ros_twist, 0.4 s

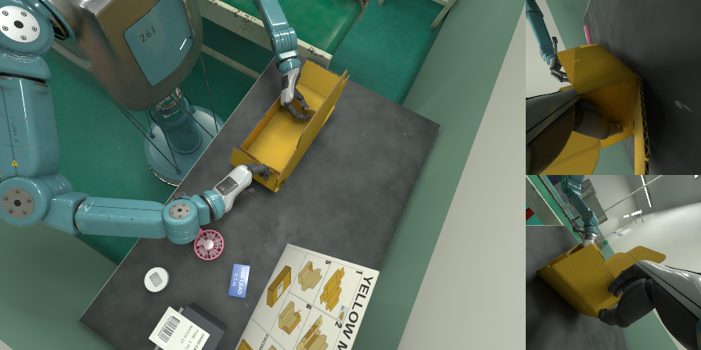R 536 -186 920, 37 43 -82, 10 86 50, 35, tips 15 22 124, 21 71 125, 4 73 125. L 539 115 839, 84 0 -53, -1 100 -1, 0, tips 14 -42 125, 21 -53 125, 9 -54 126. Base. Camera 635 -367 1581, -14 30 -94, 86 51 4

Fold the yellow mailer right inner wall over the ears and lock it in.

right_twist: {linear: {x: 0.004, y: 0.140, z: -0.025}, angular: {x: -0.16, y: -0.12, z: -0.08}}
right_gripper: {position: 0.035}
right_thumb: {thumb_x: 0.000, thumb_y: 0.000, thumb_z: 0.000}
right_index: {index_x: 0.000, index_y: 0.000, index_z: 0.000}
right_middle: {middle_x: 0.000, middle_y: 0.000, middle_z: 0.000}
left_twist: {linear: {x: 0.000, y: 0.000, z: 0.000}, angular: {x: 0.00, y: 0.00, z: 0.00}}
left_gripper: {position: 0.000}
left_thumb: {thumb_x: 0.000, thumb_y: 0.000, thumb_z: 0.000}
left_index: {index_x: 0.000, index_y: 0.000, index_z: 0.000}
left_middle: {middle_x: 0.000, middle_y: 0.000, middle_z: 0.000}
cmd_vel: {linear: {x: 0.000, y: 0.000}, angular: {z: 0.000}}
